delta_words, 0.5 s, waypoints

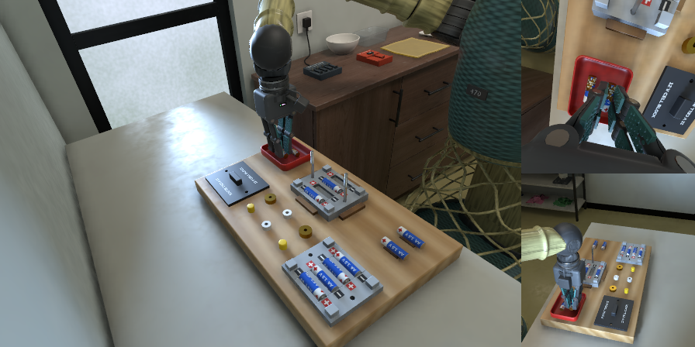R -2 429 683, 0 100 0, -86 0 -51, 12. Camera 504, -7 60 80, 99 11 0

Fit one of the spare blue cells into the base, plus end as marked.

R down 11 tipaway 0 open 15
